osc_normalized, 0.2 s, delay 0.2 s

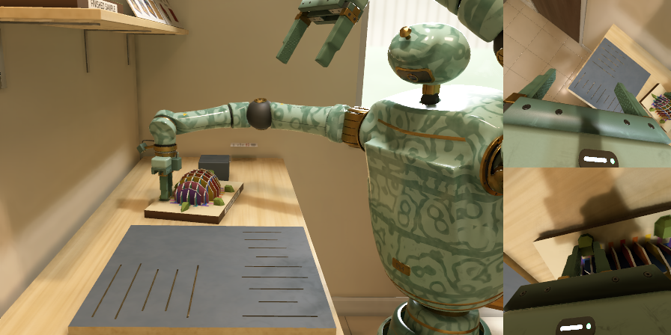R 568 -573 45, 0 0 -100, -60 -80 0, 24. L 522 107 473, 53 0 -85, 0 -100 0, 110. Base. Camera 916 751 490, -42 -87 -26, -90 43 2

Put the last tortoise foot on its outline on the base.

[0.000, 0.000, 0.000, 0.000, 0.000, 0.000, 0.99, 0.000, 0.000, 0.000, 0.000, 0.000, 0.000, -1.00, 0.000, 0.000, 0.000]
